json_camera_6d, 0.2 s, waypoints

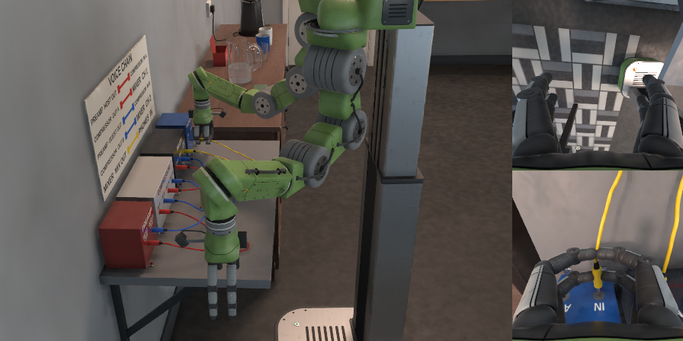R -196 -108 2088, 2 87 48, -11 48 -87, 0, tips 19 -7 130, 18 5 130, -18 11 129, -18 -12 129. L -64 240 1123, 3 88 48, 1 -48 88, 126, tips 18 74 147, 18 -74 147, -18 -74 147, -18 74 147. Base. Camera 962, -3 -87 -48
{"right": {"position": [-0.196, -0.108, 2.088], "rotation": [0.993, 0.037, -0.108, -0.112, 0.483, -0.869], "gripper": 0.000, "thumb": [0.019, -0.007, 0.130], "index": [0.018, 0.005, 0.130], "middle": [-0.018, 0.011, 0.129], "ring": [-0.018, -0.012, 0.129]}, "left": {"position": [-0.064, 0.240, 1.123], "rotation": [-1.000, 0.018, 0.023, 0.012, -0.483, 0.875], "gripper": 0.126, "thumb": [0.018, 0.074, 0.147], "index": [0.018, -0.074, 0.147], "middle": [-0.018, -0.074, 0.147], "ring": [-0.018, 0.074, 0.147]}, "base": [0.000, 0.000, 0.000]}

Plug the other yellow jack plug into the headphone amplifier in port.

{"right": {"position": [-0.211, -0.108, 2.088], "rotation": [0.994, 0.039, -0.105, -0.111, 0.484, -0.868], "gripper": 0.000, "thumb": [0.019, 0.009, 0.117], "index": [0.018, -0.021, 0.109], "middle": [-0.018, -0.013, 0.112], "ring": [-0.018, 0.013, 0.112]}, "left": {"position": [-0.063, 0.240, 1.123], "rotation": [-1.000, 0.018, 0.023, 0.012, -0.483, 0.875], "gripper": 0.126, "thumb": [0.018, 0.074, 0.147], "index": [0.018, -0.074, 0.147], "middle": [-0.018, -0.074, 0.147], "ring": [-0.018, 0.074, 0.147]}, "base": [0.000, 0.000, 0.000]}
